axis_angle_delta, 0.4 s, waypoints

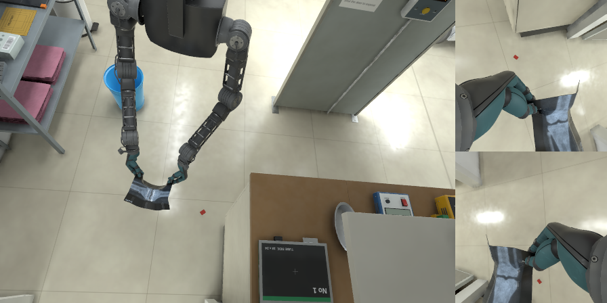R 556 -90 472, 59 66 -47, 0 -58 -81, 0, tips 15 40 124, 20 51 126, 4 49 125, -12 48 122. L 548 85 471, 59 -66 -48, 1 -58 81, 0, tips 15 -40 124, 22 -49 125, 5 -51 126, -13 -48 121. Base. Camera 975 282 1910, -43 4 -90, -21 97 15

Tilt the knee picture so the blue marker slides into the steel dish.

right position: 0.0 0.0 -3.6; gripper: 0.0; thumb: 0.2 2.4 -1.1; index: -0.1 -1.8 -0.8; middle: 0.1 -0.7 -0.4; ring: 0.0 -0.2 -0.1
left position: 0.0 0.0 -3.6; thumb: 0.4 -2.7 -1.3; index: -0.3 1.9 -1.0; middle: 0.0 0.8 -0.4; ring: 0.1 0.2 -0.1
base: 0.0 0.0 0.0
